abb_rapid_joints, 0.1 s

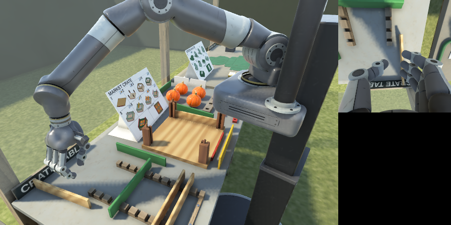R joints -50 61 7 69 -19 56 -61, 463 565 155, -2 6 -100, -20 98 6, 32, tips 0 -29 176, 30 27 178, 0 26 178, -30 26 178. Torso joints 918. Base. Camera -151 740 677, 57 -65 -51, -76 -65 -2
MoveAbsJ [-49.5,61.3,6.6,69.2,-18.6,55.5,-60.9], vmax, fine, tool0;
g_MoveTo 31.6;
Set_thumb [0.0,-28.8,175.8];
Set_index [30.3,26.7,177.8];
Set_middle [0.0,26.1,177.7];
Set_ring [-30.3,26.4,178.2];
Set_torso [917.7];
Set_base [0.0,0.0,0.0];

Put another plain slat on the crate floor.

MoveAbsJ [-50.8,69.1,7.9,58.9,-20.9,58.2,-66.4], vmax, fine, tool0;
g_MoveTo 32.3;
Set_thumb [0.0,-29.2,176.0];
Set_index [30.3,26.8,177.7];
Set_middle [0.0,26.9,177.9];
Set_ring [-30.3,26.7,178.2];
